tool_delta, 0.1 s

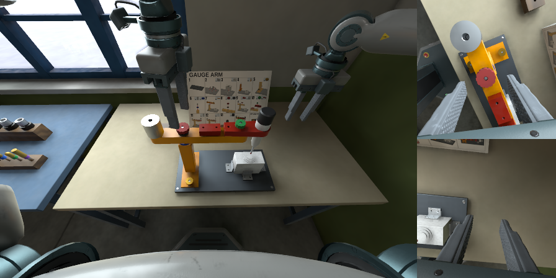R 328 347 398, 0 100 0, 100 0 -3, 46. L -79 247 294, 0 100 0, 22 0 98, 70. Base. Head 0 50. Camera 566, 0 77 64, 100 0 0

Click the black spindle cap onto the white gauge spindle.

R500500500500500500500 L500499431500500500500 B500500500 E500500
